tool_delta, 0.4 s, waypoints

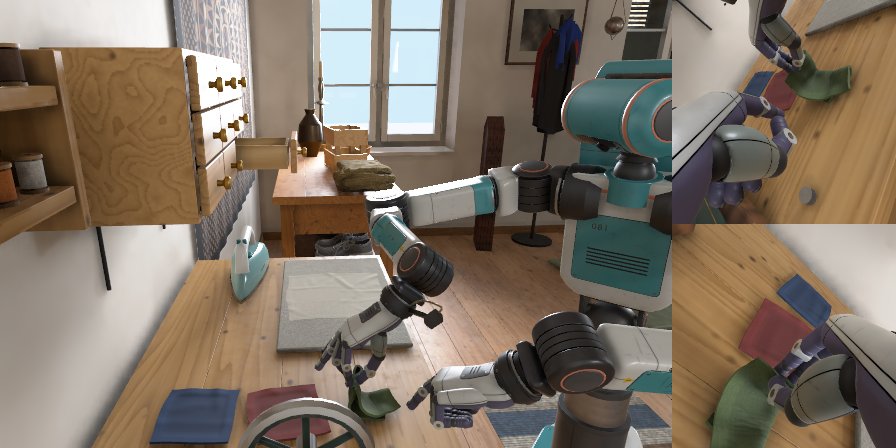R 43 499 670, -1 100 -1, -99 -1 -11, 2, tips 21 52 116, 21 70 123, 4 68 123, -14 120 112, -32 109 94. L 159 481 522, -16 99 1, 85 14 -51, 0, tips 33 -78 94, 29 -110 116, 5 -29 74, -8 -26 69, -19 -28 64. Camera 570, 0 31 95, 100 0 0

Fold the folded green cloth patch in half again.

R502519489516500497498t500502499i500497500m500500500r500500500l500500500 L500500500t500500500i500501500m500500500r500500501l501499500
